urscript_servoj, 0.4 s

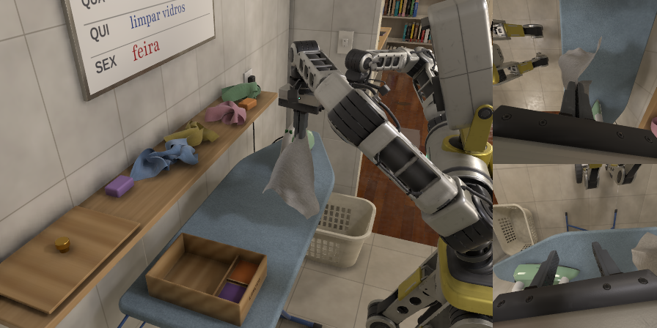R joints 142 65 -114 123 -60 99 -131, 320 -261 1112, 0 0 -100, -11 99 0, 58. L joints 131 5 -105 69 -48 96 -45, 430 -14 1188, 1 0 -100, 96 -28 1, 2. Torso joints 406. Base. Camera 236 941 1653, 30 -81 -50, -94 -33 -2
servoj([2.4749, 1.1362, -1.9949, 2.1385, -1.0480, 1.7221, -2.2912]) # right
rq_move(121) # right
servoj([2.2923, 0.0877, -1.8280, 1.2087, -0.8453, 1.6714, -0.7870]) # left
rq_move(250) # left
set_torso([0.406])
set_base([0.000, 0.000, 0.0000])

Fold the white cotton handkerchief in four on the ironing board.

servoj([2.4756, 1.1354, -1.9944, 2.1375, -1.0474, 1.7230, -2.2915]) # right
servoj([2.3669, 0.0814, -1.8298, 1.1979, -0.7711, 1.7171, -0.6510]) # left
rq_move(244) # left
